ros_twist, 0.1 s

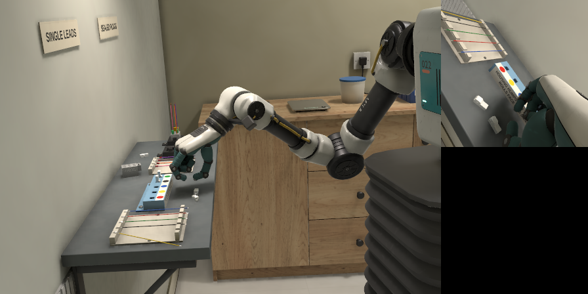R 524 -296 877, 22 0 -98, 93 30 21, 7, tips 18 31 106, 18 63 108, 6 43 74, -10 40 66, -22 39 60. Base. Camera 599 781 1267, -14 -95 -28, -98 16 -7

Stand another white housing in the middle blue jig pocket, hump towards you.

twist: {linear: {x: -0.061, y: 0.018, z: -0.013}, angular: {x: 0.74, y: 0.53, z: -1.14}}
gripper: {position: 0.007}
thumb: {thumb_x: 0.000, thumb_y: 0.000, thumb_z: 0.000}
index: {index_x: 0.000, index_y: 0.000, index_z: 0.000}
middle: {middle_x: 0.000, middle_y: 0.000, middle_z: 0.000}
ring: {ring_x: 0.000, ring_y: 0.000, ring_z: 0.000}
little: {little_x: 0.000, little_y: 0.000, little_z: 0.000}
cmd_vel: {linear: {x: 0.000, y: 0.000}, angular: {z: 0.00}}
